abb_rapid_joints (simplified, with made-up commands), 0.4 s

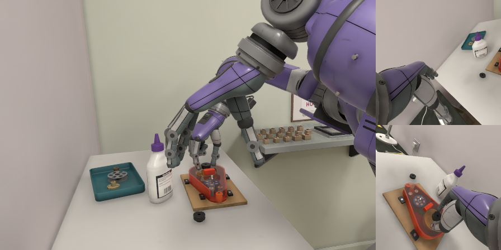R joints 149 52 -112 131 -107 55 -125, 459 -85 958, 0 0 -100, 85 53 0, 18, tips 16 24 125, 15 70 125, 6 43 74, -10 40 66. L joints -43 105 112 117 91 -89 32, 458 286 1108, 0 0 -100, -98 20 0, 96, tips 15 12 123, 21 -106 124, 4 -106 125, -13 -107 122. Torso joints 347. Base. Camera 491 721 1261, 1 -97 -23, -100 0 -5
T_ROB_R: MoveAbsJ [149.3,51.6,-111.8,130.6,-107.2,54.5,-124.8], v10, fine, tool0;
T_ROB_R: g_MoveTo 17.6;
T_ROB_R: Set_thumb [15.8,24.0,124.5];
T_ROB_R: Set_index [14.9,70.2,125.5];
T_ROB_R: Set_middle [6.3,43.0,74.0];
T_ROB_R: Set_ring [-9.9,40.4,65.8];
T_ROB_L: MoveAbsJ [-42.9,104.8,112.4,117.4,91.1,-89.5,32.1], v10, fine, tool0;
T_ROB_L: g_MoveTo 96.0;
T_ROB_L: Set_thumb [15.0,12.0,123.1];
T_ROB_L: Set_index [21.1,-105.7,124.2];
T_ROB_L: Set_middle [4.0,-106.2,125.3];
T_ROB_L: Set_ring [-12.6,-106.9,121.5];
Set_torso [347.4];
Set_base [0.0,0.0,0.0];

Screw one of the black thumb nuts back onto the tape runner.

T_ROB_R: MoveAbsJ [149.2,49.7,-111.2,131.8,-111.0,59.5,-113.7], v20, fine, tool0;
T_ROB_R: g_MoveTo 9.6;
T_ROB_R: Set_thumb [15.2,27.4,124.6];
T_ROB_R: Set_index [15.0,61.9,125.6];
T_ROB_R: Set_middle [6.1,43.2,73.5];
T_ROB_R: Set_ring [-9.9,40.4,65.9];
Set_base [0.0,-0.1,0.0];
